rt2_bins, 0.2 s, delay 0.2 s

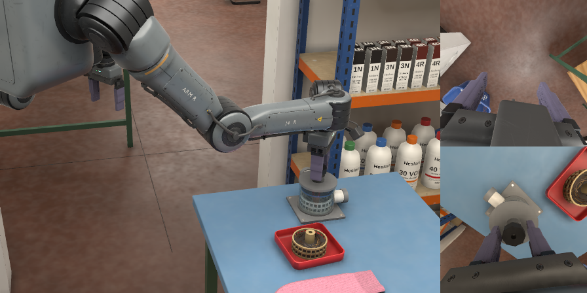R 557 -403 118, 0 0 -100, -97 -25 0, 47. L 515 311 110, 0 0 -100, 0 -100 0, 94. Base. Camera -739 -1063 975, 70 53 -49, 61 -79 2

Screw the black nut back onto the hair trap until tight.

0 128 128 128 129 128 210 127 128 128 128 128 128 128 0 128 128 128
